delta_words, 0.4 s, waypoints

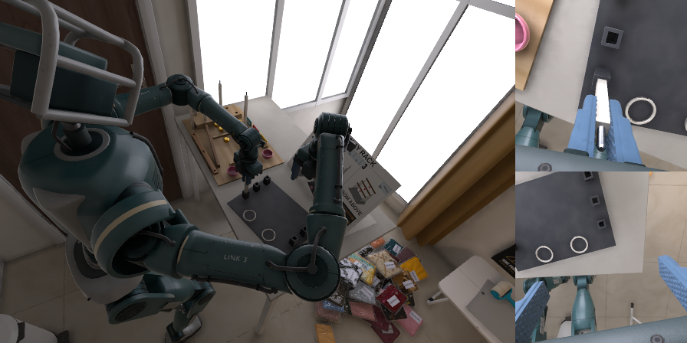R 187 541 433, 1 100 -2, 64 -2 -77, 110. L 15 753 629, 0 100 0, 67 0 -75, 11. Base. Camera 869, 6 74 67, 100 -8 0

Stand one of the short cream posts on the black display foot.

R right 0 tipaway 1 L down 33 ccw 1 close 11 B500500500
